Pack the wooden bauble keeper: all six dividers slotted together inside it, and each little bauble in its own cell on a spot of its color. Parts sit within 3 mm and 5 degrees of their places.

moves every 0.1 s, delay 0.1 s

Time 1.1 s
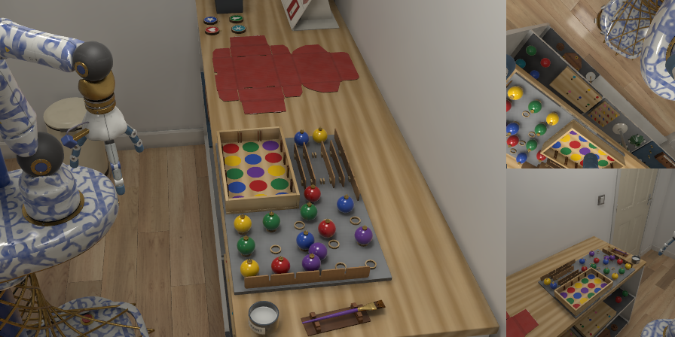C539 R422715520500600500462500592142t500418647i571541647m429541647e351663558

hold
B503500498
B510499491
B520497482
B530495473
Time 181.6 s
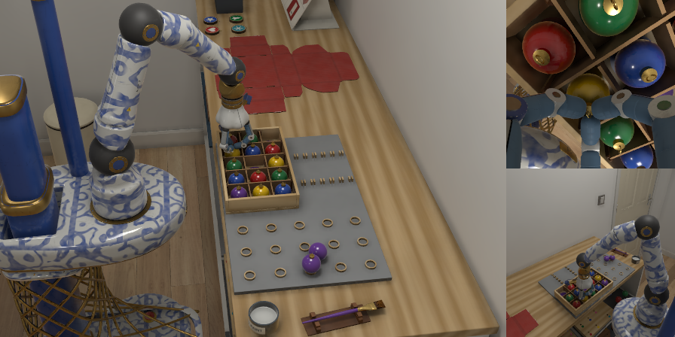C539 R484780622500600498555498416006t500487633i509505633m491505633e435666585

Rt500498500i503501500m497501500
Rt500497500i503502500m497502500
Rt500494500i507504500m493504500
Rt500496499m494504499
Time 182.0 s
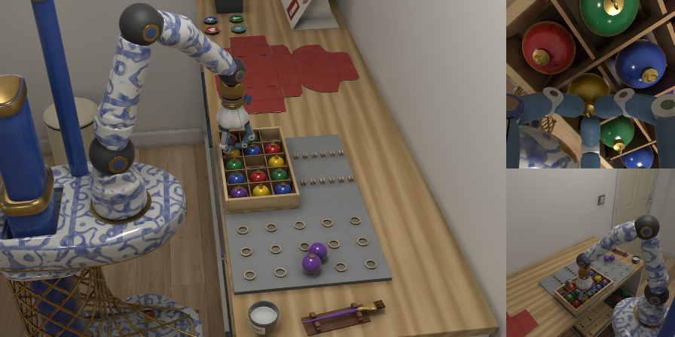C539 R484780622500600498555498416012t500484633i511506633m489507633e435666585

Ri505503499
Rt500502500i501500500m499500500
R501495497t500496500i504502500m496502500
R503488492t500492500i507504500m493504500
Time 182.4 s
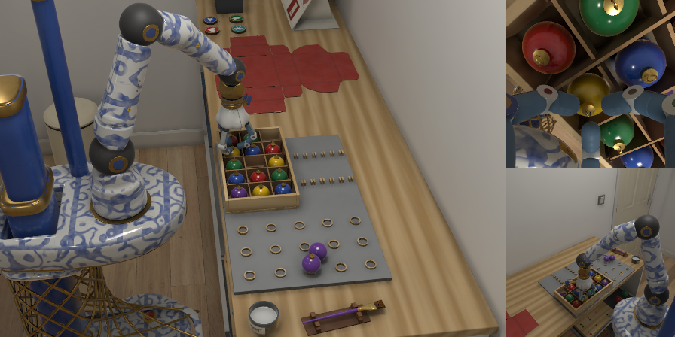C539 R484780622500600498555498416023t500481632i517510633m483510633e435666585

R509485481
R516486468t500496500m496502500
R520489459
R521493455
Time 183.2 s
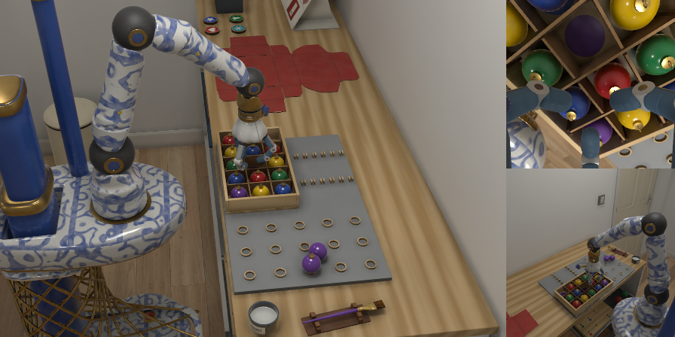C539 R497773594499600499555499416038t500473633i524514633m477513633e433664577

R523500450500500499500
R523500451
R523500452
R523500451
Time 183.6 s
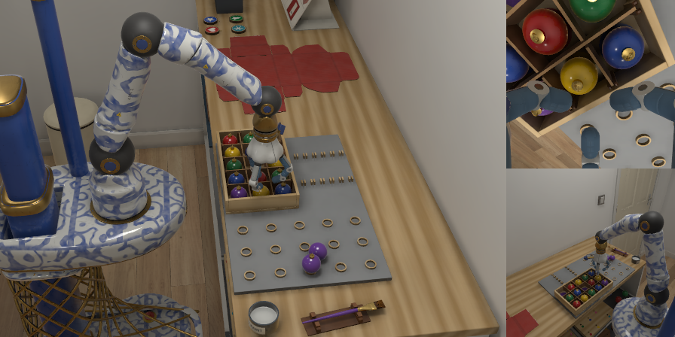C539 R506773573500600499555500416038t500473633i524514633m477513633e439666572

R523500452
R524499451
R523500452
R523500451500500499500
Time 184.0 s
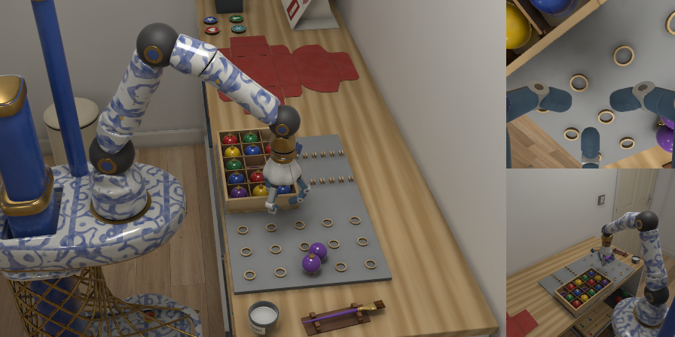C539 R516773552500600499555500416038t500473633i524514633m477513633e448670566

R523500452
R522501454
R520502458
R518503462500500499500
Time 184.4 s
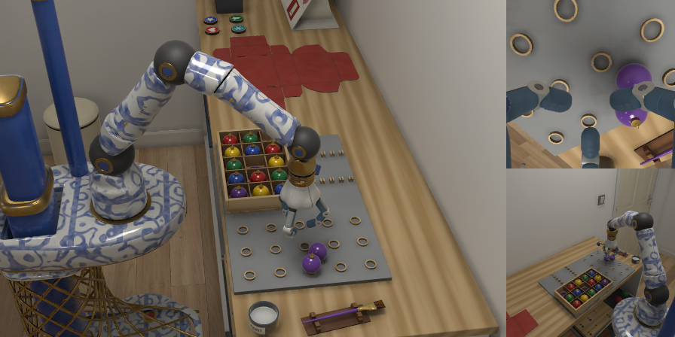C539 R526773531500600500555500416038t500473633i524514633m477513633e457677558

R514504469
R510504479
R506503489
hold
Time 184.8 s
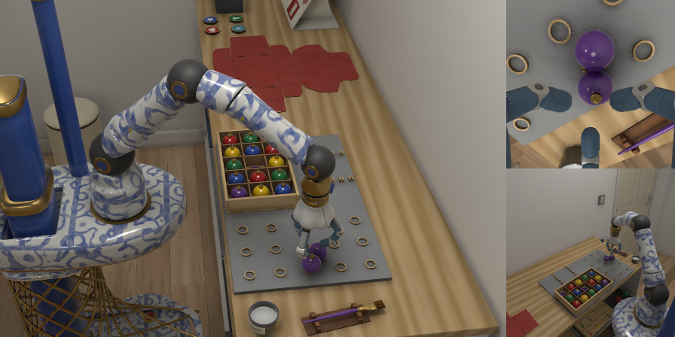C539 R532774518500600500555500416038t500473633i524514633m477513633e464683552

hold
R500500500
hold
R500501500t500504500i497498500m503499500
R499505500t500506500i495498500m504498500
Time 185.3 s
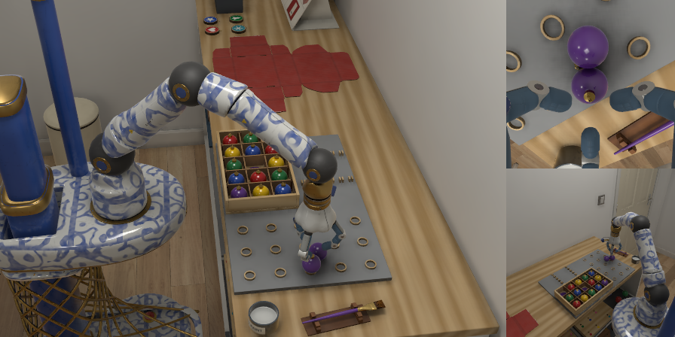C539 R532775517500600500555499416038t500473633i524514633m477513633e465684551

R499510500i495498500m504498500
R499512499t500503500i495497500m504497500
R499511499t500502500i496497500m504497500
R500510500t500503500i496497500m504497500
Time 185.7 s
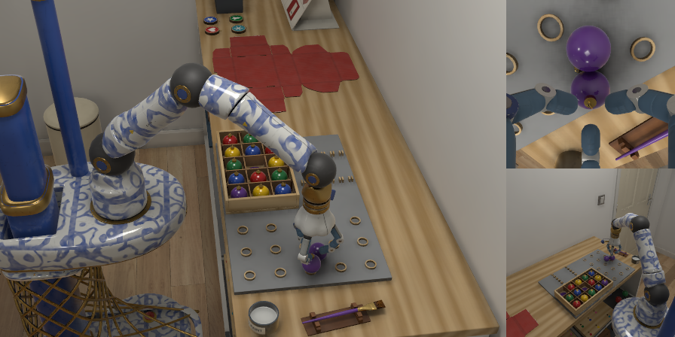C539 R532779517500600500555500416028t500479633i519511633m481511633e465685551

R500508500t500503500i495497500m505498500
Rt500504500i495497500m505498500
Rt500504500i495497500m505498500
R500500500t500504500i495497500m504497500
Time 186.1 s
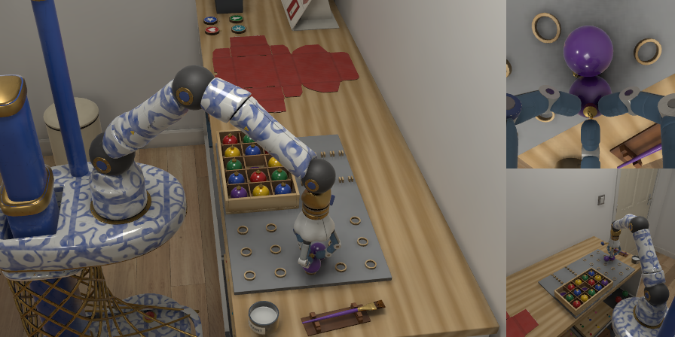C539 R532782517500600500555499416017t500482633i514508633m486508633e466686550

Rt500504500i495497500m504497500
Rt500505500i495497500m504497500
Rt500500499i499500500m501500500
Rt500501498i497499497m503498497
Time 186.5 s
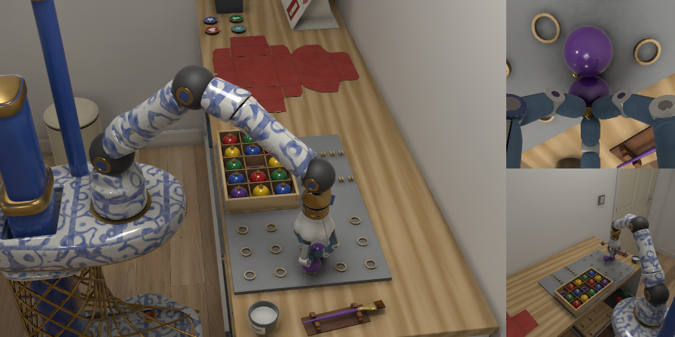C539 R532782517501600500555499416008t500486633i509505633m490506633e466686550

Rt500503497i496498496m505497496
R499498501t500503498
R499489502t500504498
R499480504i495497497
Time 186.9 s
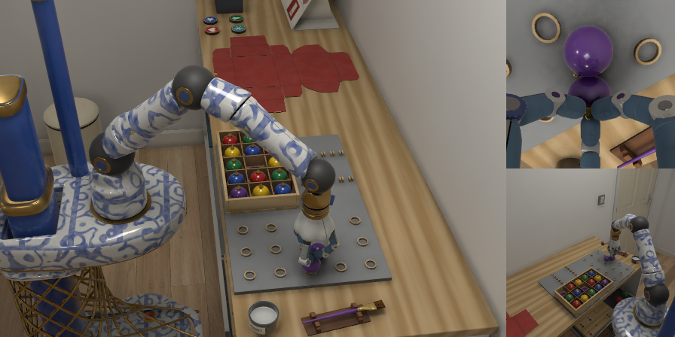C539 R532782517500600500555499416007t500486632i508505632m490505632e466685550

R496472511t500504498m506497496
R493468520m505497496
R489472531500500501500
R487478539m506496496
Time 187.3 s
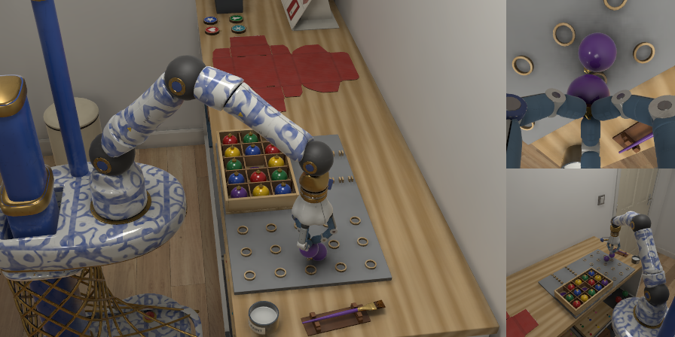C539 R530771521501600499555499416007t500487632i508505632m491505633e461680554

R484486545i494496496
R483492548t500505497i493496495m507496495
R482497551
R481499553
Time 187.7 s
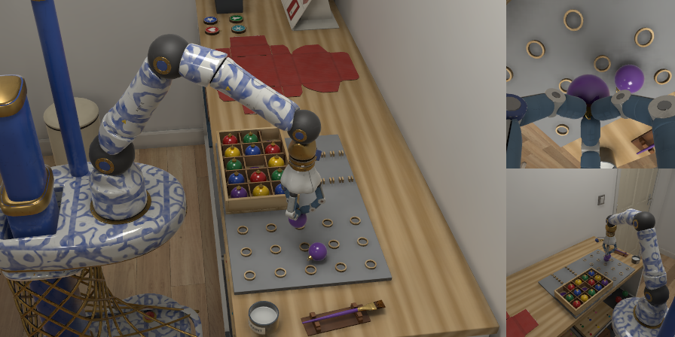C539 R524764540500600499555499416007t500487632i508505632m491505633e452672563

R481499553
R482499552
R482500552
R481500553
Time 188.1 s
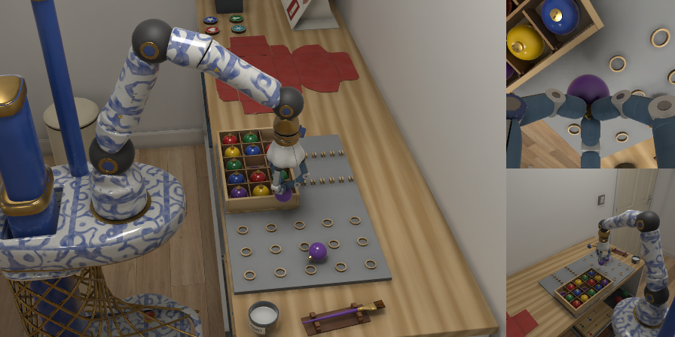C539 R516764563500600499555499416007t500487632i508505632m491505633e443668570

R481500552500500501500
R481500552
R482501551
R483501548
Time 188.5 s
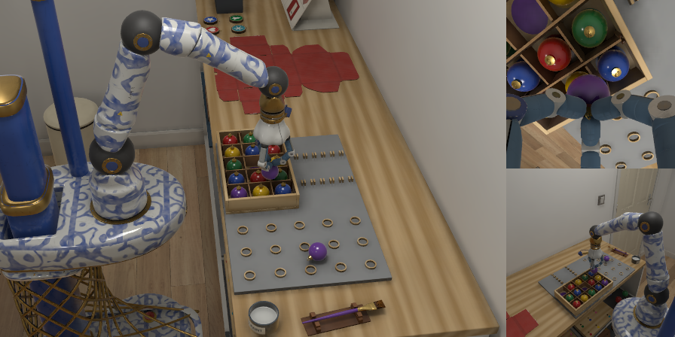C539 R508764585500600499555499416007t500487632i508505632m491505633e437665575

R484502545
R486503540
R490505529
R493506518
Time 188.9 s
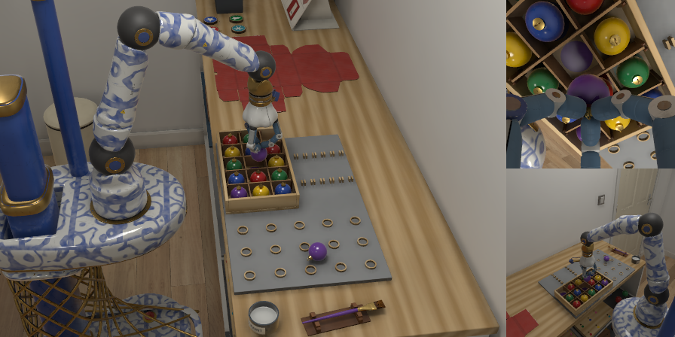C539 R502765605500600499555499416007t500487632i508505632m491505633e435665580

R497503508
hold
hold
hold
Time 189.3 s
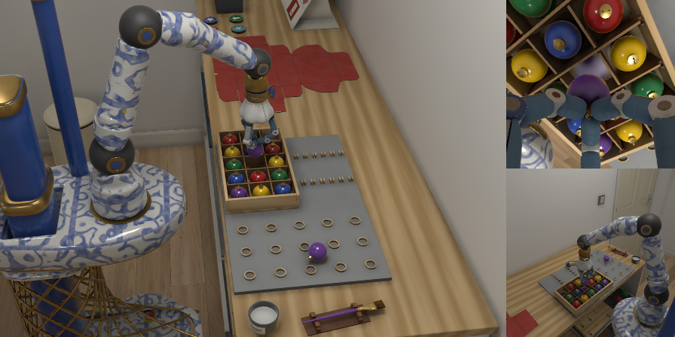C539 R500767610500600499555500416007t500487632i508505632m491505633e435666581

hold
R500506499499500501500i494495495m507495494
R500513498
R501519498499500500500
R500522498499500500500
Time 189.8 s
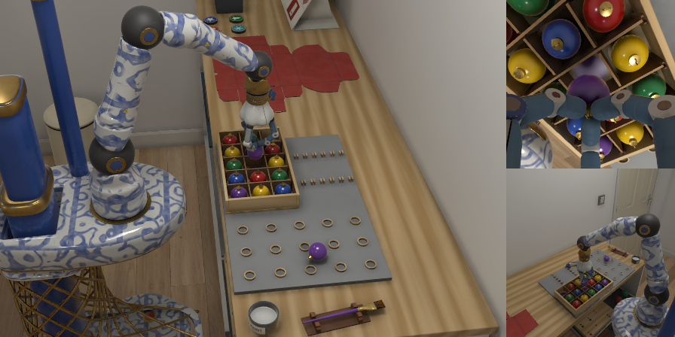C539 R500769609499600499555499416007t500487632i508505632m491505633e437666582

R500521499
R500517500
R499512500
R499508500
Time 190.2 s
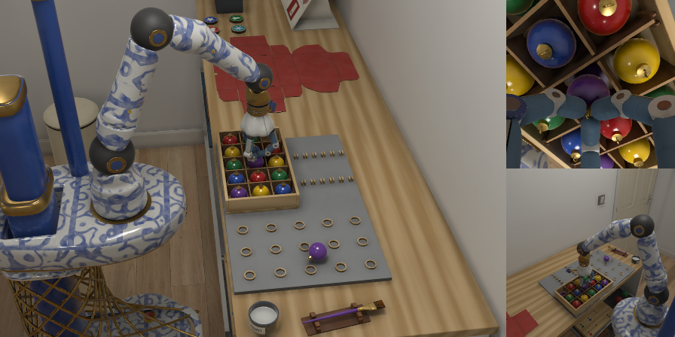C539 R501777609499600498555499416007t500487632i508505632m491505633e442668583

R500504500
hold
hold
hold
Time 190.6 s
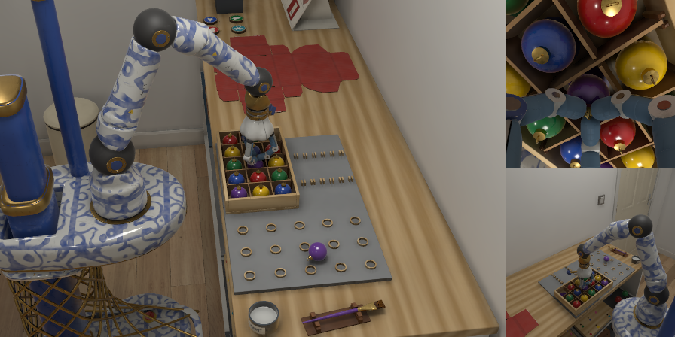C539 R500780609499600498555499416007t500487632i508505632m491505633e443669584

R500500500t500502499i497498498m504497497
Rt500501500i499500500m501500500
Rt500499500i501500500m499501500
R500500500t500498500i502501500m498501500
Rt500497500i502501500m498501500
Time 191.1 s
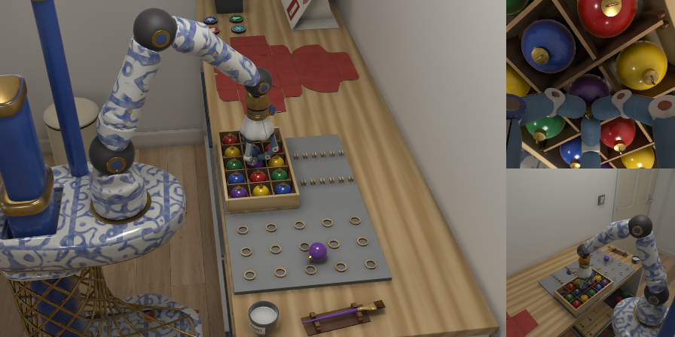C539 R500780609499600498555499416008t500486633i509505633m490506633e443669584

Rt500497500i503502500m497502500
Rt500494500i507504500m494504500
Rt500497500m494503500
Rt500498500i505503500
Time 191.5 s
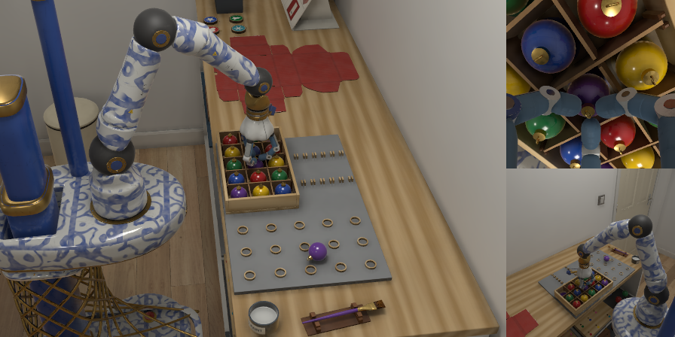C539 R500781609499600498555499416016t500482633i512507633m487508633e443669584

R500499499
R501492497500499499500t500494500i506504500m494503500
R503484492501498498500t500489500i510506500m490506500
R507480480503496496500t500486504i513508505m487508505
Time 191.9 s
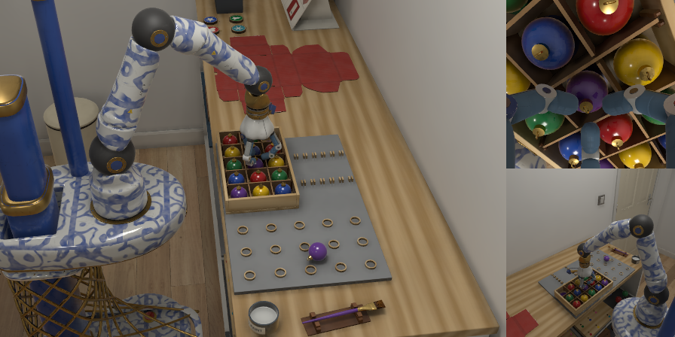C539 R501778608500600498556498417029t500477633i519511633m481511633e442668583

R512481467505493494500t500489504m490506504
R515486459506491492500
R516492455506491490500t500498501
R517496452506490489500
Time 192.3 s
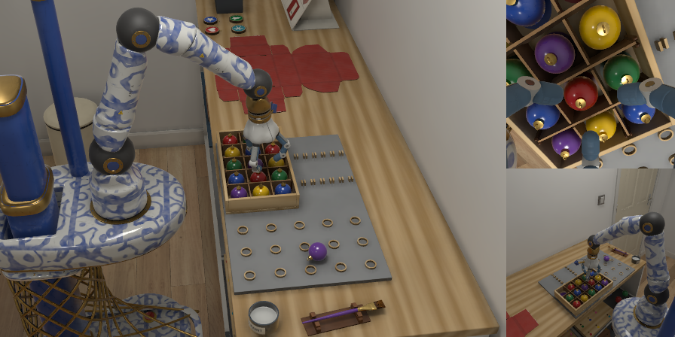C539 R506771594509599506564498423055t500464637i530518637m470518637e435665577

R518498451506489489500i501500500
R518500451505489489500
R518500450504490488500
R517500451504490488500
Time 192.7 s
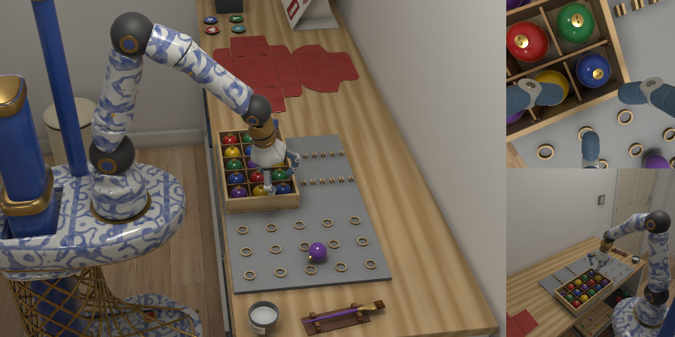C539 R514771573524596517574493434055t500465637i531518637m469518637e433664570

R518500450504490488500
R518501451504490487500
R517501451503490487500
R517502452503490487500
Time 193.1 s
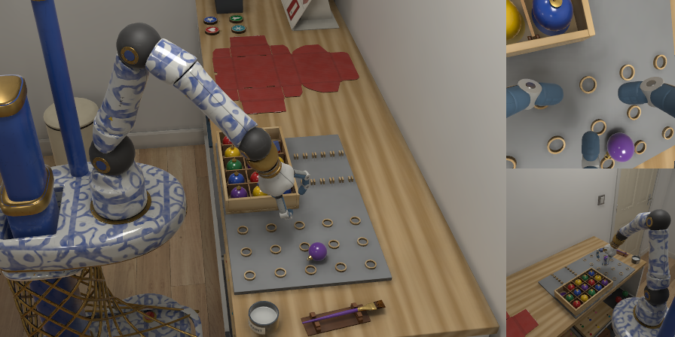C539 R521771555535590526581485443055t500465637i531518637m469518637e437666561

R517504454503491487500
R516507457502492487500
R514510461501493488500e511517464
R511516467501495490500
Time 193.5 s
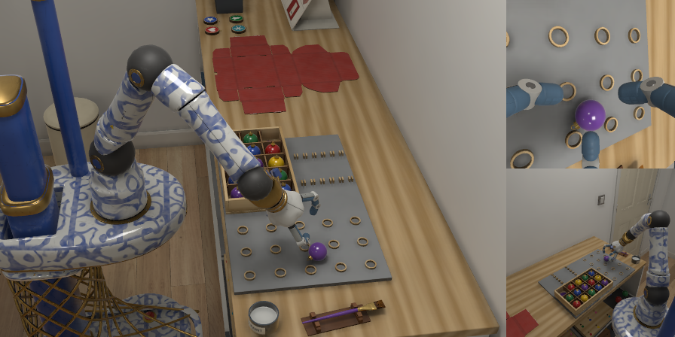C539 R529773533548580536584470454056t500464637i531518637m469518637e444672547

R509520475501496492500
R506519486500497495500
R502515494500499498500
R500508498
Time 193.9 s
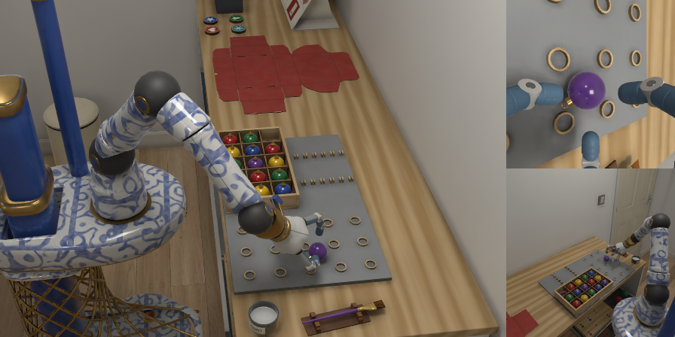C539 R532780524553575540583462459056t500464637i531518637m469518637e449680535

hold
hold
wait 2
R502504502
R505507504
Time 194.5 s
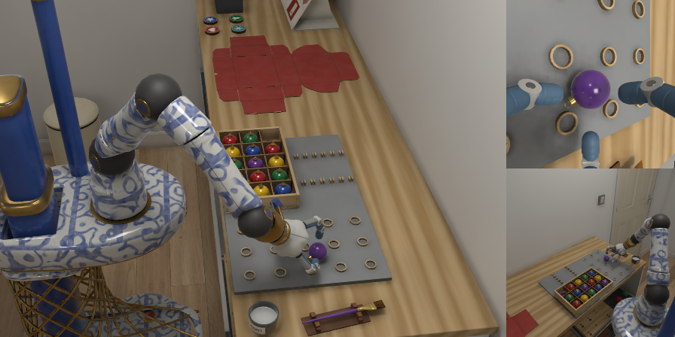C539 R532782524554575540583462459056t500464637i531518637m469518637e449681533

R507509505
R507509505
R506509505
R506508505
